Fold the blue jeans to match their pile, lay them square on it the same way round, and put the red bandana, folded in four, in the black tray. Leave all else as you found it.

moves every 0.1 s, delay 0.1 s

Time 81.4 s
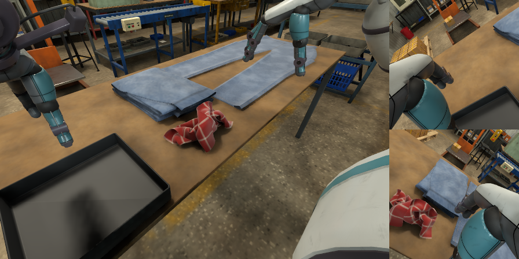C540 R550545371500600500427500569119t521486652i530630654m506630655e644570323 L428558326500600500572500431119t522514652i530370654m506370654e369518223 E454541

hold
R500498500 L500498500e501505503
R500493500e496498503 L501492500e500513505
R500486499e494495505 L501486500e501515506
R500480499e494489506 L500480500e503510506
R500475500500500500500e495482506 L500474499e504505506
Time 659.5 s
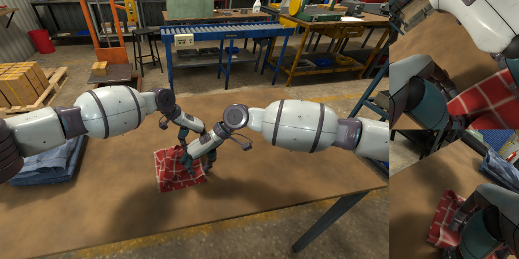C541 R503643359492600498402492480030t521530654i530579655m506580654e629573315 L497644391496600499402496480031t522467653i530413655m506417654e399565309 E488541

R497503499t500507499i500494500m500495500 L496503500i500506500m499504500
R497503500i500494500m500495500 L495503500t500496500i500506500m499504500
R497502500t500505500i500494500m500495500 Lt500496500i500506500m500504500
R497503500t500505500i500494500m500495500 L496503500t500496500i500507499m500505500
R497503499t500505500i500493500m500495500 L496504499t500496500i500507499m500505500
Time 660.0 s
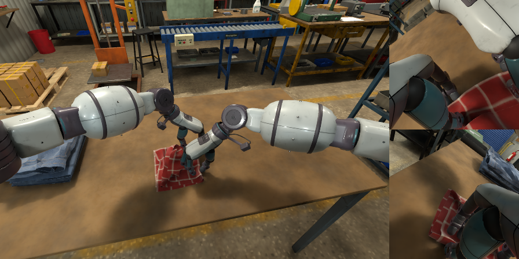C541 R502643358492600498402491480014t521537653i529570655m506573655e628573315 L496644391496600499402496480020t521462653i530420655m506422654e398565308 E488541

R497503499t500506500i500493499m500495500 L496503499t500496500i500507499m500505500
R496503499t500506500i500494499m500495500 L496503500t500495500i500505500m500505500
R496503500t501506500m500495500 L496503500t500494500i500505500m500505500
Rt501508499m500494499 Lt500493500i500506500m500505500
Rt501509499m500495500 Lt500492499i500507499m500506499
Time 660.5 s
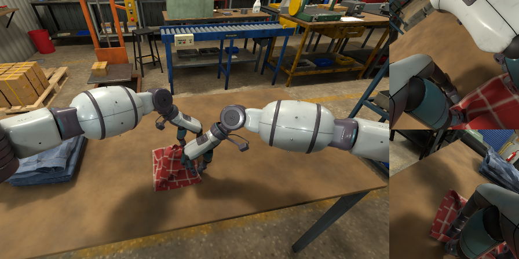C541 R501643358492600498402491480003t521541654i530563655m506566655e627574316 L495644390495600500402495480011t521458654i530426655m506428655e397565308 E488541

Rt500507499i500497499 Lt500498499i500508499m500507499
R500503500t502518495i500488496m500495498 Li500508499m500507499
Rt503532488i499479491m501490494 Li500507499m500506499
Rt505543481i498473487m501487492 Li500508499m501506499
Lt500491498i499506498m501503499
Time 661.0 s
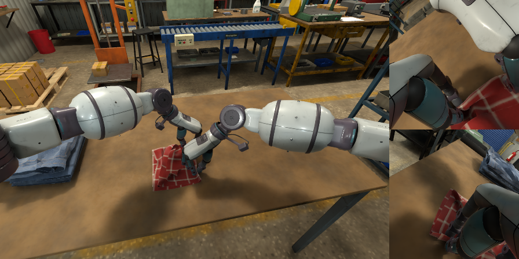C541 R501643358492600498402491480000t521543654i530562655m505562655e627574316 L494644390495600499402495480003t522457654i530433655m505435655e397565308 E488541

Rm502488493 L499503500t501477492i499514494m501507496
Lt503463485i498523489m501511494
Lt504458482i498524488m501513493
Rm502488494
hold
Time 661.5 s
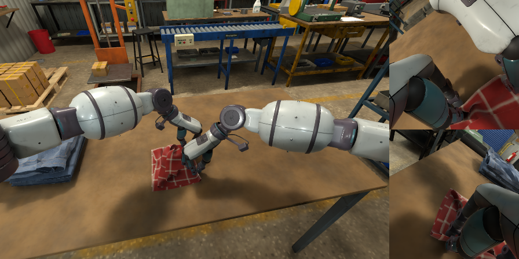C541 R501643358491600498402491480000t522544654i530562655m506561654e627574316 L494644390495600499402495480000t523455654i531436655m506437655e397565308 E488541

hold
Lt503461482i497527487m500514493
hold
hold
Lt503461482
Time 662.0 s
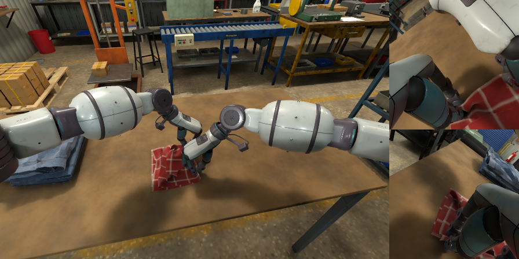C541 R501643358491600499402491480000t523544654i530562655m510561654e627574316 L494644390495600499402495480000t523454654i531435656m503440654e397565308 E488541

Li498528487
R500501499 L499501501
R499499499 L499499501
R499496500500500499500 L498496501
R499493499 L498493501t504460482
R499490499500500499500 L498490501501500499500
R498489499500501499500 L498488501
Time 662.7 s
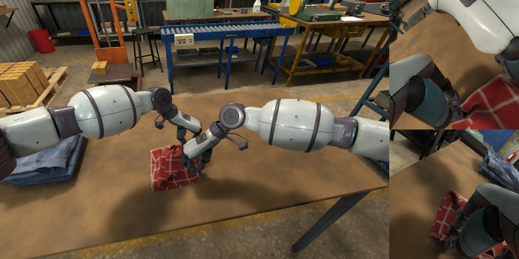C541 R500642358492600499402492480000t523544654i530562655m510561654e627573316 L494642389495600499402495480000t523454654i530434656m504441654e396564307 E488541

R498489499500501498500 L497488501
R498490499 L497489501i499530486
R499491499500500499500 L497490501
R499492499500500499500 L498490501500501499500
R500493499 L499492500i499530486
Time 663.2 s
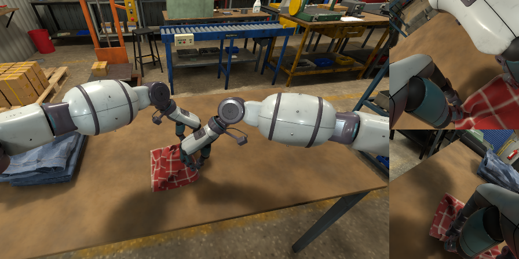C541 R500636358494600499402494481000t523544654i530562655m510561654e627571317 L493637390496600500402496480000t523453654i529433656m504441654e394562307 E488541

R499495499 L499495500e499495500
L499497501
hold
hold
hold
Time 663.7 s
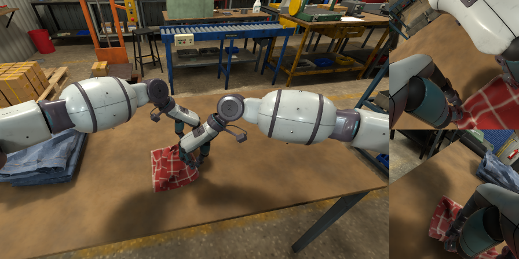C541 R499634358495600499402495481000t523544654i530562655m510561654e626570317 L493635390497600500402497481000t523453654i530434656m504441654e394561307 E488541

hold
R500498499500500499500 L499497500
R499495499 L498493500
R497491499 L496489500
R496488499500500499500 L495487500
